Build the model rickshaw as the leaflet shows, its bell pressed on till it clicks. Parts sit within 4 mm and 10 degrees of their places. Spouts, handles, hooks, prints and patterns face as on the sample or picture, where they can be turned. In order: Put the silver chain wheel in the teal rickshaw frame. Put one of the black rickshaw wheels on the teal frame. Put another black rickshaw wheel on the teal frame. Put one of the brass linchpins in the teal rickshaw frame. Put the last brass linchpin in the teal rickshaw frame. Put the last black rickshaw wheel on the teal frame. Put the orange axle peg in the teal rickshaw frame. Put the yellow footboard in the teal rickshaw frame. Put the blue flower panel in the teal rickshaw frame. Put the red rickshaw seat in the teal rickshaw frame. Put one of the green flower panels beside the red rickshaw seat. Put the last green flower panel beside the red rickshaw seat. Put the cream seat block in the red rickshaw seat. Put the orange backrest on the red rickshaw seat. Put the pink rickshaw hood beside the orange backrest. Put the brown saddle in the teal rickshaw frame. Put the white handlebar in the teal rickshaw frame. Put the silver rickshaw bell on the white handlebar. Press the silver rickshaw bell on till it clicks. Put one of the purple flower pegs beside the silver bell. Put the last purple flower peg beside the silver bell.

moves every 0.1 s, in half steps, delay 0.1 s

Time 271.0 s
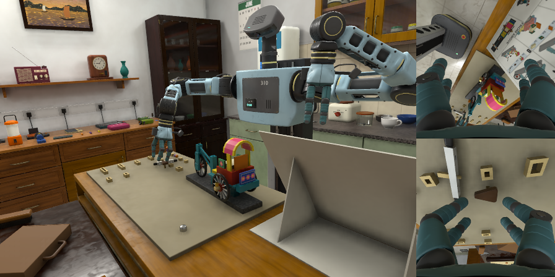C513 R444581529478597487552500414050t519467631i519533631m481533631r481467631e463510611 L574527430492600504463501407111t519566631i519434631m481434631r481566631e643511438

R498524500
hold
hold
hold
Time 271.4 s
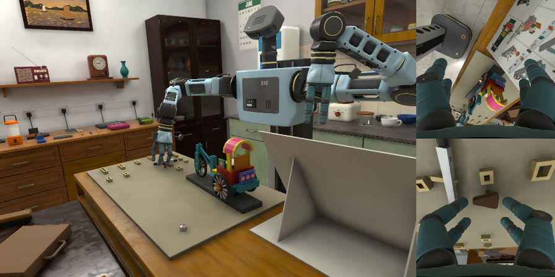C513 R444585529478597487552500414050t519467631i519533631m481533631r481467631e462511610 L574527430492600504463501407111t519566631i519434631m481434631r481566631e643511438

Rt500505500i500495500m500495500r500505500
hold
Rt500505500i500495500m500495500r500505500
Rt500505500i500495500m500495500r500505500
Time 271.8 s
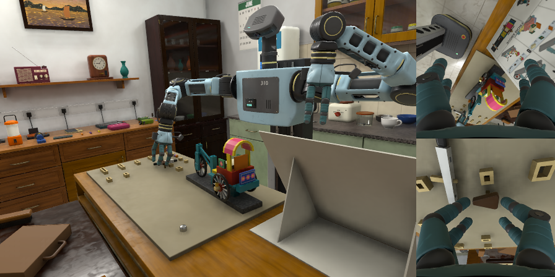C513 R444585529478597487552500414043t519471631i519530631m481530631r481470631e462511610 L574527430492600504463501407111t519566631i519434631m481434631r481566631e643511438

Rt500505500i500495500m500495500r500505500
Rt500505500i500495500m500495500r500505500
Rt500499500i500499500m500495500r500505500
Rt500499500m500495500r500505500
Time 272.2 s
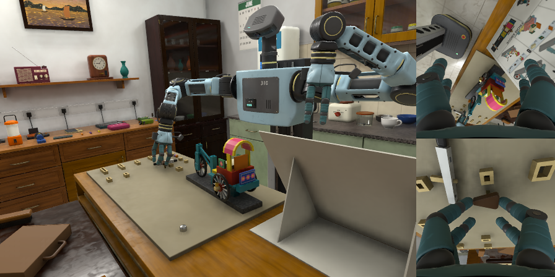C513 R444585529478597487552500414036t519475631i519527632m481524631r481475631e462511610 L574527430492600504463501407111t519566631i519434631m481434631r481566631e643511438

Rm500495500r500505500
Rm500495500r500505500
Rm500495500r500505500
Rm500495500r500505500
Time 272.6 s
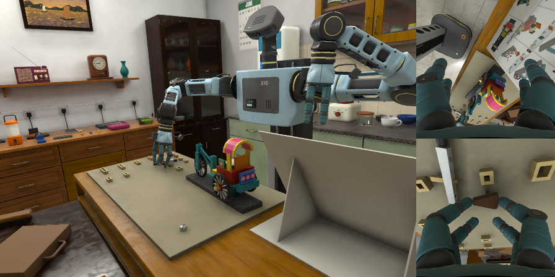C513 R444585529478597487552500414037t519473631i519527631m481519631r481481631e462511610 L574527430492600504463501407111t519566631i519434631m481434631r481566631e643511438

Rm500495500r500505500
Rm500495500r500505500
Rm500495500r500505500
Rt500504499i500493498m500496498r500504498
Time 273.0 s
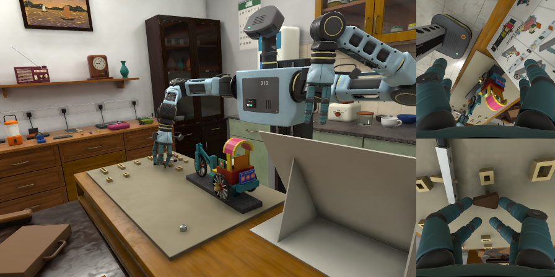C513 R444585529478597487552500414037t519473631i519527631m481513631r481487631e462511610 L574527430492600504463501407111t519566631i519434631m481434631r481566631e643511438

Rt500510497i500484495m500488494r500512494
Rt500516495i500476492m500481490r500519490
Rt500517495i500475491m500482490r500518490
Ri500475491r500515492
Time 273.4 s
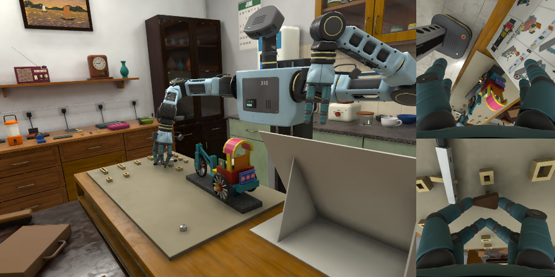C513 R444585529478597487552500414033t519475630i519524631m481506628r481494628e462511610 L574527430492600504463501407111t519566631i519434631m481434631r481566631e643511438

Rm500485492
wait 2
R502480500
R505458497
R512432489
R520414480500498500500
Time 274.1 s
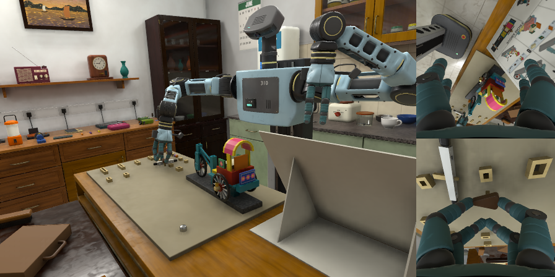C513 R444582528478597486552500414033t519475630i519524631m481505628r481494628e462511610 L574527430492600504463501407111t519566631i519434631m481434631r481566631e643511438

R531398469
R537386460e491456467
R542380455
R544378453
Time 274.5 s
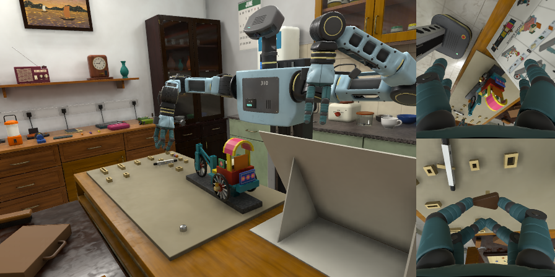C513 R449565523478597486552500415033t519475630i519524631m481505628r481494628e462506608 L574527430492600504463501407111t519566631i519434631m481434631r481566631e643511438

R550384445
R557394438
R569414425500498500500
R579436413e498450396
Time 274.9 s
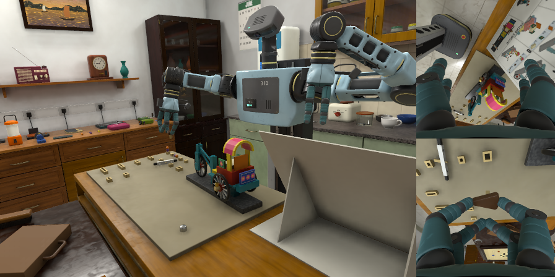C513 R457547514478597487552500415033t519475630i519524631m481505628r481494628e460498599 L574527430492600504463501407111t519566631i519434631m481434631r481566631e643511438

R587460405
R592480400
R594492398
R594500398e526480375
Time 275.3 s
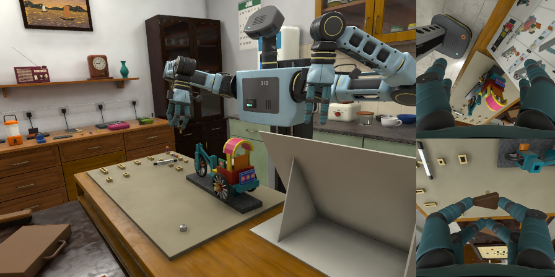C513 R470541498478597487553501415033t519475630i519524631m481505628r481494628e460491581 L574527430492600504463501407111t519566631i519434631m481434631r481566631e643511438

R594508398498498500500e534484375
R592516400e543488379
R587524405
R581532413
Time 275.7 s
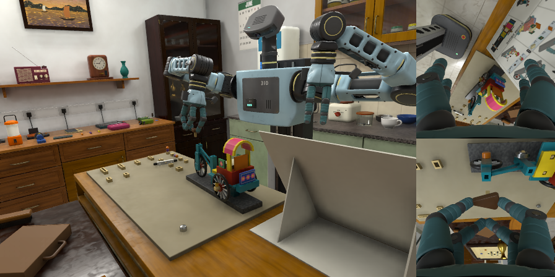C513 R485542482477597487553501415033t519475630i519524631m481505628r481494628e465488561 L574527430492600504463501407111t519566631i519434631m481434631r481566631e643511438

R570538423
R559542437
R541544457498498500500
R524544475
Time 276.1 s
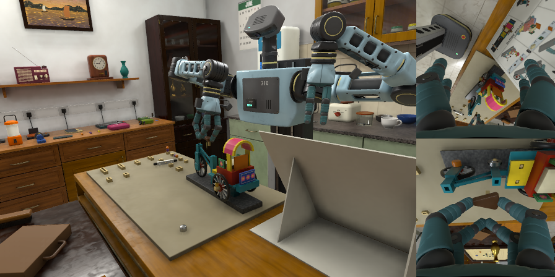C513 R496548469477597487553501415033t519475630i519524631m481505628r481494628e473490545 L574527430492600504463501407111t519566631i519434631m481434631r481566631e643511438

R510532490
hold
hold
hold
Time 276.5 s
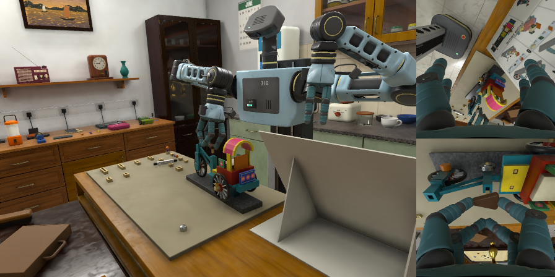C513 R498553466477596487554501416033t519475630i519524631m481505628r481494628e475493541 L574527430492600504463501407111t519566631i519434631m481434631r481566631e643511437

R501500504
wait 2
R498504502
R498506502500502498500
R498508502
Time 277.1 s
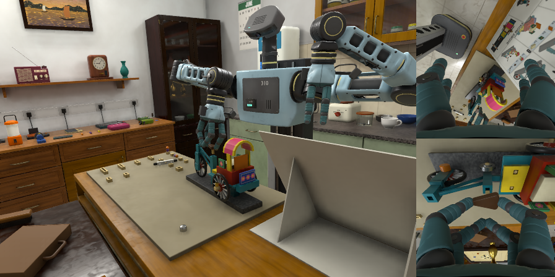C513 R498553467477596487554501416033t519475630i519524631m481505628r481494628e474493541 L574527430492600504463501407111t519566631i519434631m481434631r481566631e643511438

R501508504
R501510504
R501512504
R500512502
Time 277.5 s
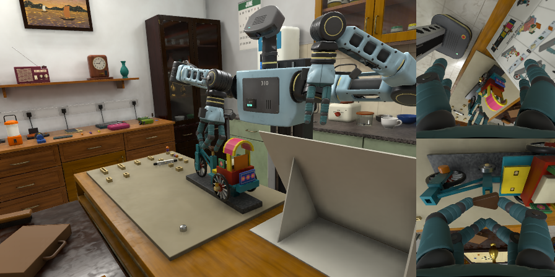C513 R498555467478597487553501415033t519475630i519524631m481505628r481494628e474494541 L574527430492600504463501407111t519566631i519434631m481434631r481566631e643511438

R500512502
R500512502
R500514502
R500516502
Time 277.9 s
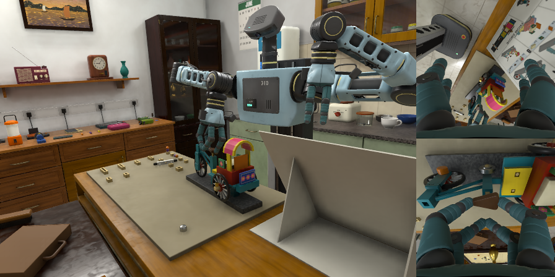C513 R498557467478597487553500415033t519475630i519524631m481505628r481494628e474495541 L574527430492600504463501407111t519566631i519434631m481434631r481566631e643511438

R500498502
hold
hold
hold
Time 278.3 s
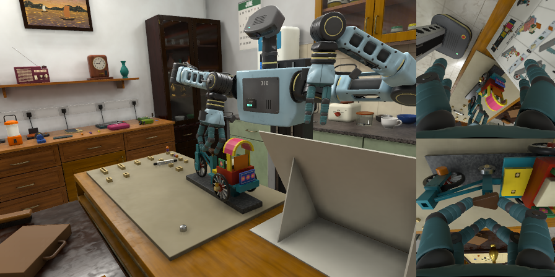C513 R498557466478597487553501415033t519475630i519524631m481505628r481494628e474495541 L574527430492600504463501407111t519566631i519434631m481434631r481566631e643511438

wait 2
R501498504t500519494i500470488m500481489r500519489
R501502504t500522492i500466485m500477486r500523486
R501506504t500523492i500465484m500477485r500523485
R501510504500502502500r500523485
R501514504
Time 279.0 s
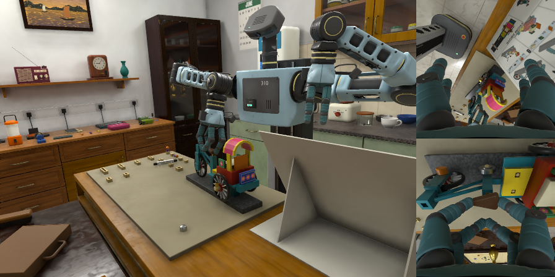C513 R498557466478597487553501415032t519476630i519524631m481505628r481495628e474495541 L574527430492600504463501407111t519566631i519434631m481434631r481566631e643511438

R500518502
R498520502
R498522502
R498522502
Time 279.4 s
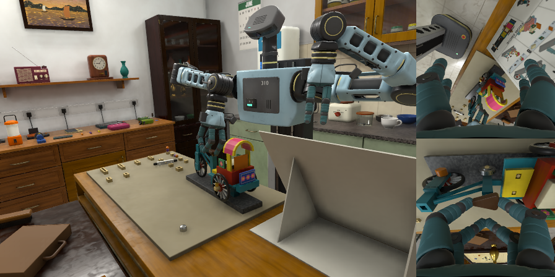C513 R498558467477597487553501415032t519476630i519524631m481505628r481495628e474496540 L574527430492600504463501407111t519566631i519434631m481434631r481566631e643511438

R498522502500500502500
R500522502
hold
hold
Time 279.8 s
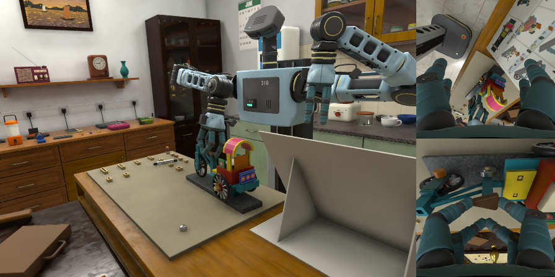C513 R498560466477596487553501415032t519476630i519524630m481505628r481495628e474497540 L574527430492600504463501407111t519566631i519434631m481434631r481566631e643511437

hold
R499506504
R499500504t500518494i500473489m500482489r500518489
Rt500506499i500490498m500494497r500506497
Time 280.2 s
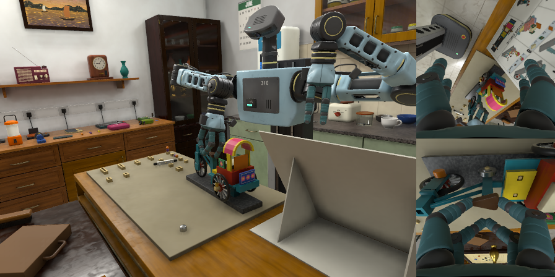C513 R498560467477596487553501415032t519476630i519524630m481505628r481495628e474497540 L574527430492600504463501407111t519566631i519434631m481434631r481566631e643511437

R501500504t500499500i500501500m500501500r500499500
Rt500497500i500503500m500503500r500497500
Rt500495500i500505500m500505500r500495500
Rt500490500i500509500m500520502r500481502
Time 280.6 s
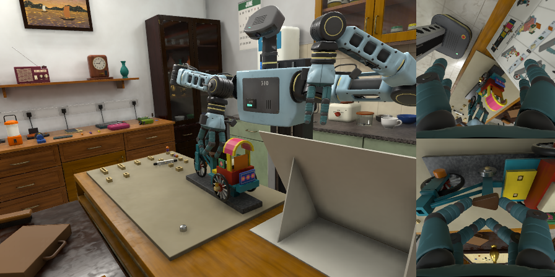C513 R498560467477596487553502415038t519473630i519527631m481508628r481492628e474497540 L574527430492600504463501407111t519566631i519434631m481434631r481566631e643511437

Rt500493500m500521502r500480502
Rt500499500i500502500m500517502r500483502
Rt500503500m500510501r500490501
hold
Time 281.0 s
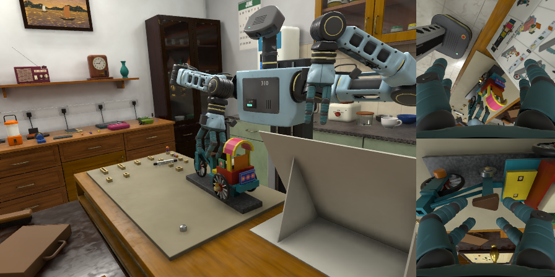C513 R498560467476596487553502415050t519467631i519533631m481527630r481474630e474496540 L574527430492600504463501407111t519566631i519434631m481434631r481566631e643511438

Rr500497501
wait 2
R501478506
R500456510t500505501i500494501m500495501r500506500
R488438531502502498500t500511501i500488501m500488501r500512500
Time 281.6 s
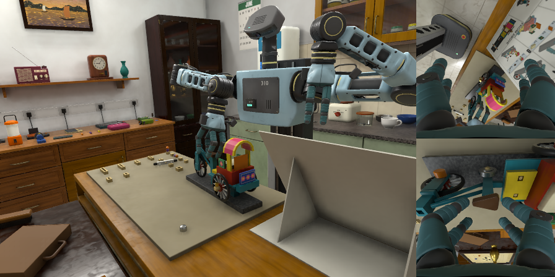C513 R498560467476596487553502415047t519469631i519532631m481530631r481469631e474496540 L574527430492600504463501407111t519566631i519434631m481434631r481566631e643511438

R470434557501504496500t500512500i500488500m500488500r500512500e472466554
R449440583503506493500t500503499i500495499m500495499r500505499
R433450605502506491500t500511497i500484495m500484495r500516495
R423460617504506491500t500503499i500495498m500495498r500505498
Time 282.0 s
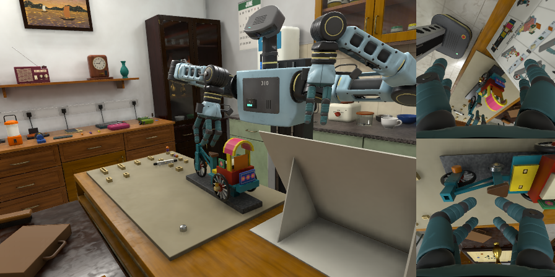C513 R495550473478597488551501414026t519479631i519521631m481520631r481480631e470491548 L574527430492600504463501407111t519566631i519434631m481434631r481566631e643511438

R418470622504506491500t500511497i500484495m500484495r500515495
R417482625506506491500t500497501i500504502m500504502r500496502e461508632
R417490625506506491500t500504500i500494499m500494499r500506499e469516634
R417496626506506491500t500496502i500508503m500509503r500492503e480518638
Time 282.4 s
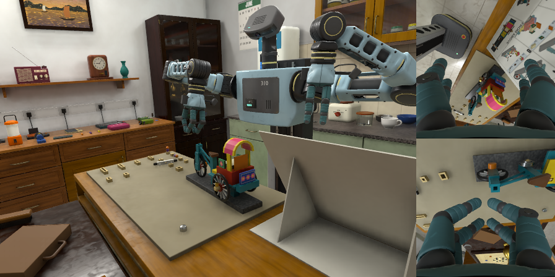C513 R482545492483598490549500413007t519487629i519510628m481509628r481491628e462491568 L574527430492600504463501407111t519566631i519434631m481434631r481566631e643511438

R417498626506508491500
R417506626506508491500i500506502
R417518625506508491500
R422540619506506491500
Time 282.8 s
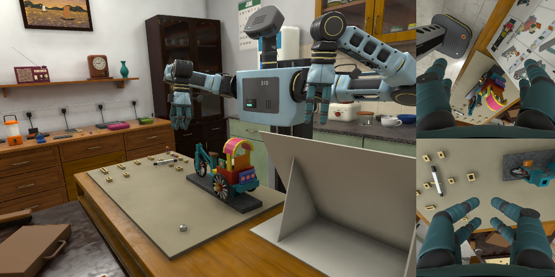C513 R469544512488599493546499411017t519483631i519516631m481516631r481484630e459495590 L574527430492600504463501407111t519566631i519434631m481434631r481566631e643511438

R426562612506506491500
R434586599506506491500
R442604589506506491500
R448612578507506493500
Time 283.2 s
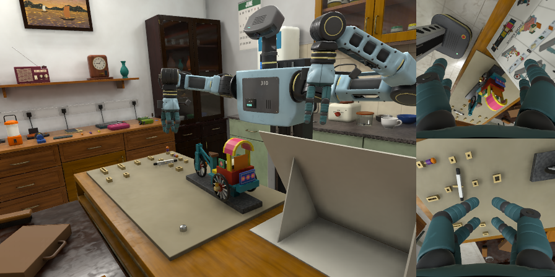C513 R457552529493600495543499409018t519483631i519517631m481517631r481483631e462503608 L574527430492600504463501407111t519566631i519434631m481434631r481566631e643511438

R455610570505506493500
R461602561505506495500e516524531
R469590551503506495500e512516522
R479578537504504497500
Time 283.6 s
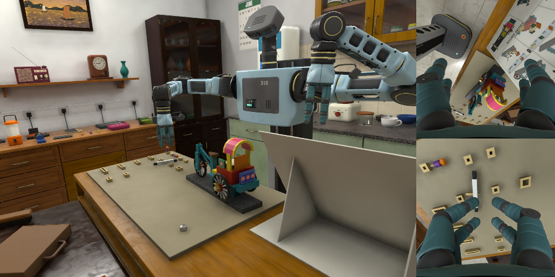C513 R449570541498600498539499408018t519483631i519517631m481517631r481483631e465509616 L574527430492600504463501407111t519566631i519434631m481434631r481566631e643511438

R488562523502502498500
R496542511
hold
hold
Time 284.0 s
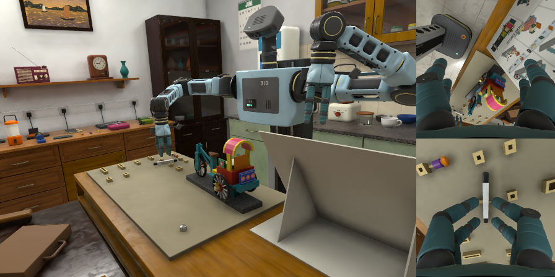C513 R446581545500600500538500407018t519483631i519517631m481517631r481483631e466511618 L574527430492600504463501407111t519566631i519434631m481434631r481566631e643511438

hold
hold
R502512500500502500500
R502526500
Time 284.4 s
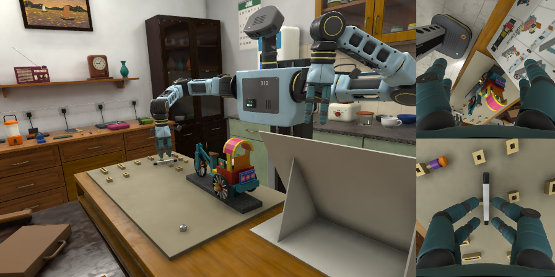C513 R446582545500600500538500407018t519483631i519517631m481517631r481483631e466511618 L574527430492600504463501407111t519566631i519434631m481434631r481566631e643511438

R502538500
R502538500
R502532502
R502524502500500500500
